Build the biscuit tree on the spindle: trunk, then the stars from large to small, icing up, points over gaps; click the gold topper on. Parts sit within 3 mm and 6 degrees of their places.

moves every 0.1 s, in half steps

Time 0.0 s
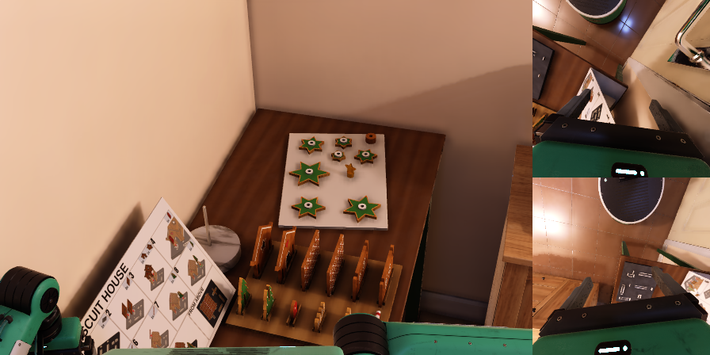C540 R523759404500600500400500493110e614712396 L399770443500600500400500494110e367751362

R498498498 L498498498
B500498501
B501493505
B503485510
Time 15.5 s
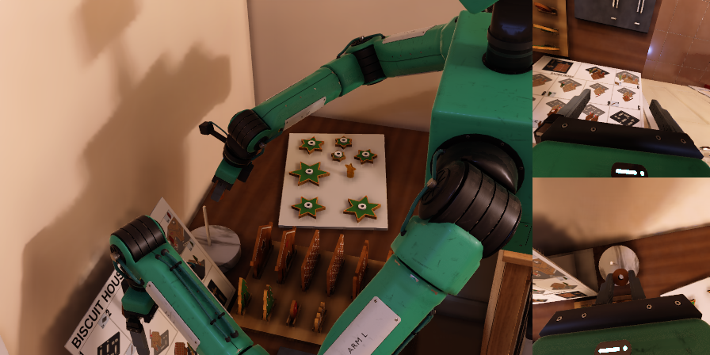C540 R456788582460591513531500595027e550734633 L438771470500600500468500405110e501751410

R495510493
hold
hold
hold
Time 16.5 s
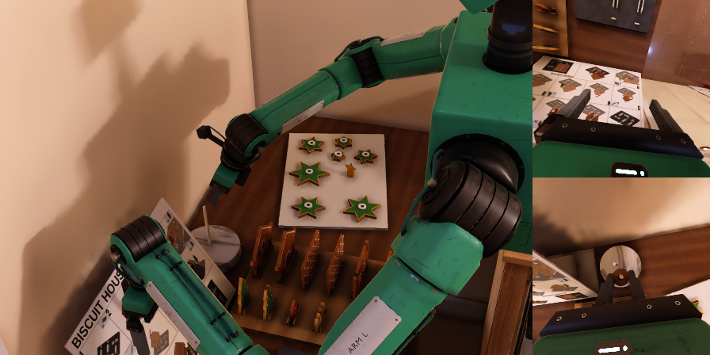C540 R455790581460591513531500595027e549734632 L438771470500600500468500405110e501751410

hold
R492498498
R480498498
R468498496
R464502495
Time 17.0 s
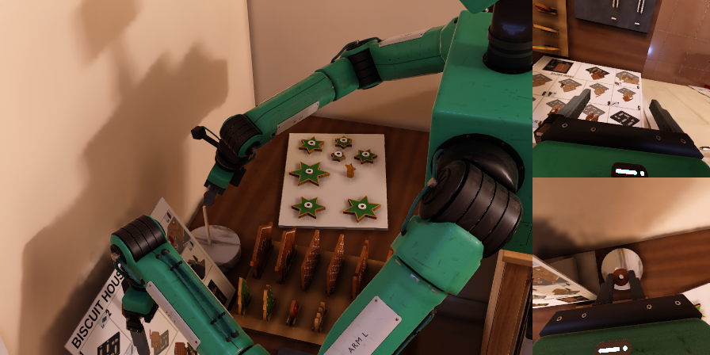C540 R451790581460591513531500595027e546734630 L438771470500600500468500405110e501751410

R476506495
R494512499
R504514501
R504518501
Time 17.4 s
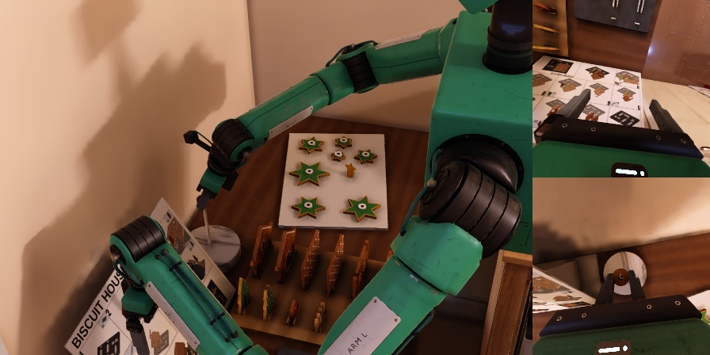C540 R448792581460591513531500595027e545735628 L438771470500600500468500405110e501751410

R502526500
R502540498
R502560500
R502574500
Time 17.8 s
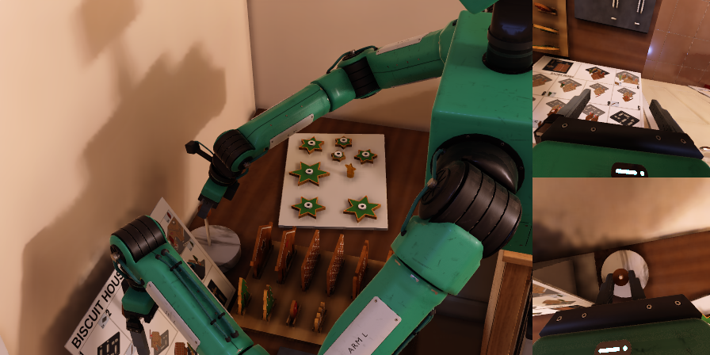C540 R448801581460591513531500595027e545738626 L438771470500600500468500405110e501751410

R502582498
R504582499e499526473
R502576500
R502566500
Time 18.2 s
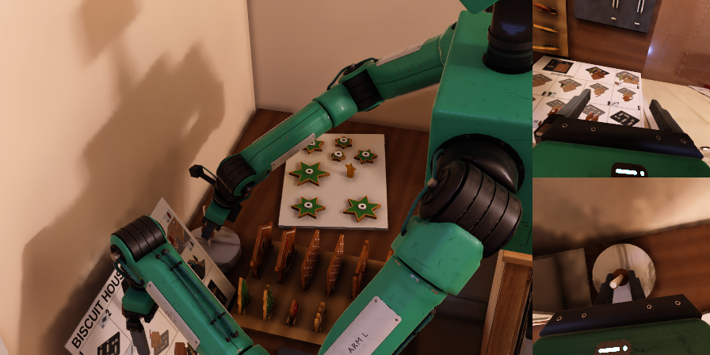C540 R448818581460591513531500595027e546744621 L438771470500600500468500405110e501751410

R502546500
R504528501500500500515
hold
R502502500
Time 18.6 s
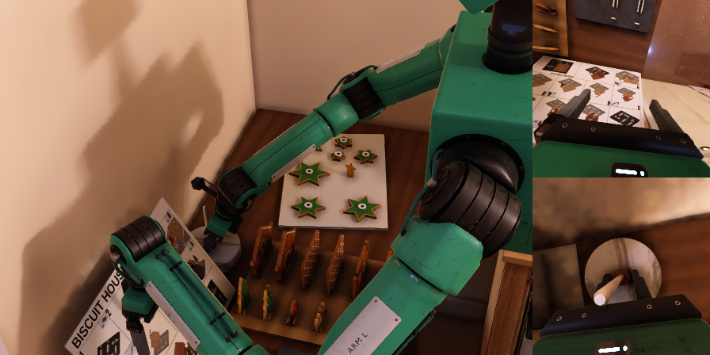C540 R448826581460591513530500595042e546747618 L438771470500600500468500405110e501751410

hold
hold
hold
R511486498
R519474496
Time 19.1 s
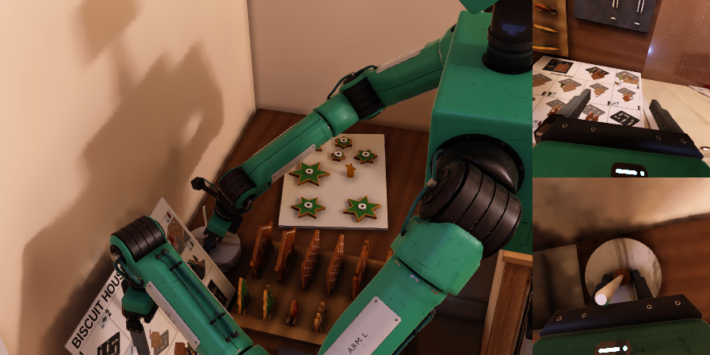C540 R449825580460591513530500595042e546746618 L438771470500600500468500405110e501751410

R536452493
R552436496500498500503
R567432513501492496500
R574438537500486492504
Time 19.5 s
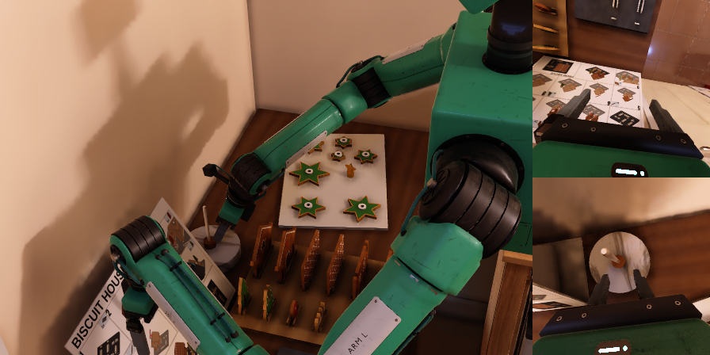C540 R458813580460591512528499596045e552743627 L438771470500600500468500405110e501751410

R576452561500480488500
R575466577501476486503e555448576
R574474583501472484500
R573472585501472484504
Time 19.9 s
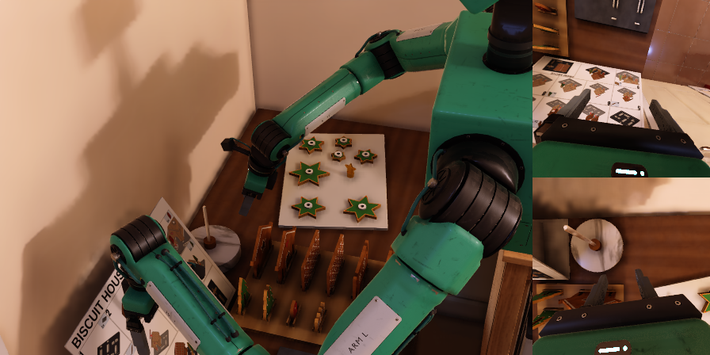C540 R473805594467594507512497599052e564733643 L438771470500600500468500405110e501751410

R573472585501472486500
R571472585503474486503
R571474587503474486500
R571474585501474484504
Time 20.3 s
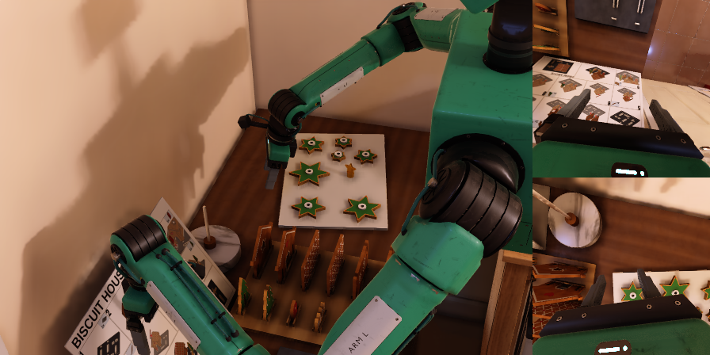C540 R488799612476597503492495600059e579722655 L438771470500600500468500405110e501751410

R571474585501474484500
R571472585501472486504
R571472585503472486500e558446525
R571472585503474486503
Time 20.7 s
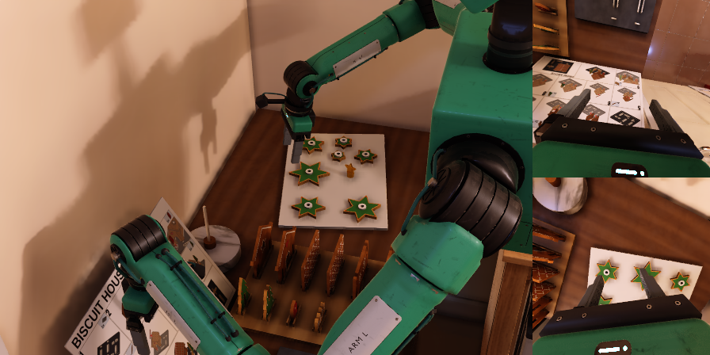C540 R502794630486599500472496596067e593711662 L438770470500600500468500405110e501751410

R572478583503474486500
R571490585501474486503
R568516580501476486500
R560546571502478488500
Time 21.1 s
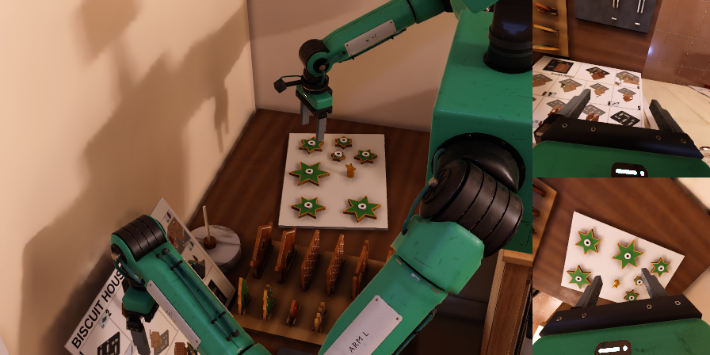C540 R517793648495600499455499589073e604704664 L438770470500600500468500405110e501751410

R544576549502484490500
R527594530501492494500
R514598513
R507590503
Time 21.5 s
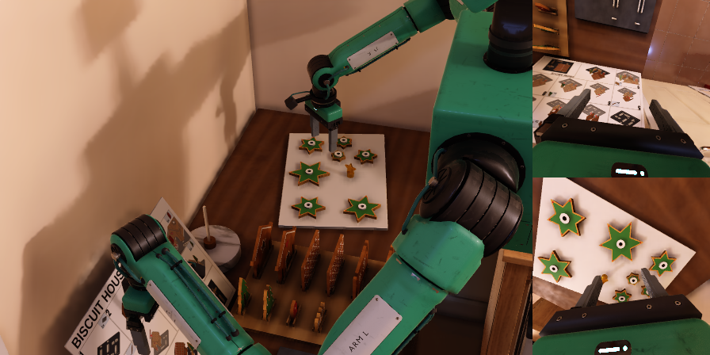C540 R523811656500600499448501585073e603709663 L438771470500600500468500405110e501751410

R504566499
R504540499
R502516500
hold
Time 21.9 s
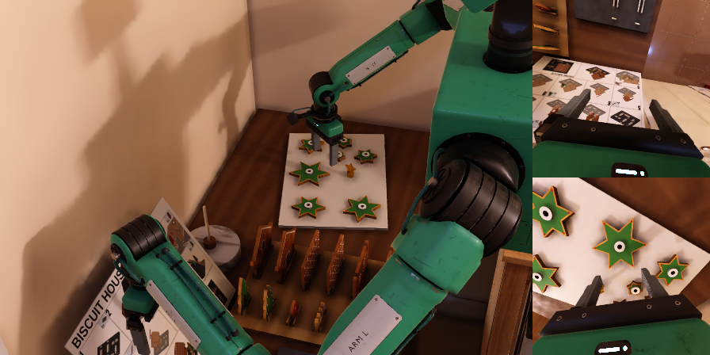C540 R524821656500600500448501586073e600714661 L438770470500600500468500405110e501751410

hold
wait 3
R501498496
hold
hold
